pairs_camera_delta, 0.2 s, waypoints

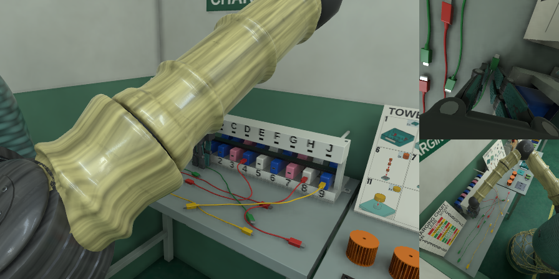R -29 75 1001, 1 92 40, 62 -32 72, 16. Base. Camera 435, 2 -94 -34

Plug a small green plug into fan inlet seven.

position x=-3 y=+1 z=-5 rotation rx=-1.0 ry=-1.5 rz=+3.9 | base forward=+0 left=+0 turn_left=+0.0
